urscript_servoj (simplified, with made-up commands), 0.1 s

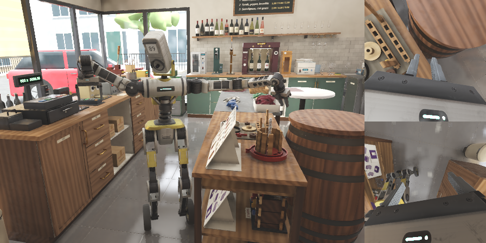R joints 19 121 -4 102 123 -99 8, 302 -453 376, 0 0 -100, 0 -100 0, 110. L joints 77 86 -61 57 -131 98 78, 282 773 262, -21 48 -85, 91 41 0, 30. Torso joints 425. Base. Camera 1791 -193 645, -94 17 -28, 18 98 -2
right: servoj([0.3256, 2.1162, -0.0731, 1.7840, 2.1436, -1.7209, 0.1456])
right: rq_move(0)
left: servoj([1.3464, 1.4938, -1.0681, 0.9992, -2.2926, 1.7117, 1.3684])
left: rq_move(186)
set_torso([0.425])
set_base([0.000, 0.000, 0.0000])

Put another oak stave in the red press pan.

left: servoj([1.2991, 1.5755, -1.0773, 0.9538, -2.2529, 1.6922, 1.4190])
